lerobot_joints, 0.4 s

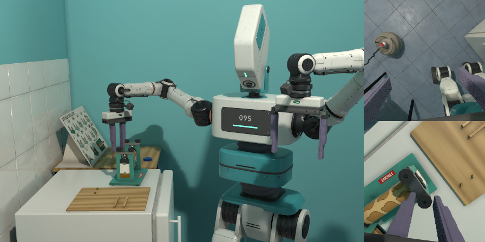R joints 61 120 -56 108 -74 92 -83, 230 -574 170, 1 0 -100, 97 -24 1, 34. L joints -12 137 35 111 -42 87 -140, 353 263 299, 0 0 -100, 0 -100 0, 128. Torso joints 355. Base. Camera 1494 613 607, -82 -55 -18, -55 83 -1
{"right_j1.pos": 60.7, "right_j2.pos": 120.0, "right_j3.pos": -56.0, "right_j4.pos": 108.3, "right_j5.pos": -74.0, "right_j6.pos": 92.5, "right_j7.pos": -83.3, "right_grip.pos": 26, "left_j1.pos": -11.6, "left_j2.pos": 136.9, "left_j3.pos": 35.4, "left_j4.pos": 110.7, "left_j5.pos": -41.5, "left_j6.pos": 87.5, "left_j7.pos": -140.5, "left_grip.pos": 100, "t1.pos": 354.5, "forward.pos": 0.0, "left.pos": 0.0, "turn_left.pos": 0.0}

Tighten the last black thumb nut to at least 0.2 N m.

{"right_j1.pos": 62.9, "right_j2.pos": 118.9, "right_j3.pos": -56.8, "right_j4.pos": 108.0, "right_j5.pos": -75.0, "right_j6.pos": 94.4, "right_j7.pos": -122.6, "right_grip.pos": 0, "left_j1.pos": -11.6, "left_j2.pos": 136.9, "left_j3.pos": 35.4, "left_j4.pos": 110.7, "left_j5.pos": -41.5, "left_j6.pos": 87.5, "left_j7.pos": -140.5, "left_grip.pos": 100, "t1.pos": 354.5, "forward.pos": -0.1, "left.pos": 0.0, "turn_left.pos": 0.0}
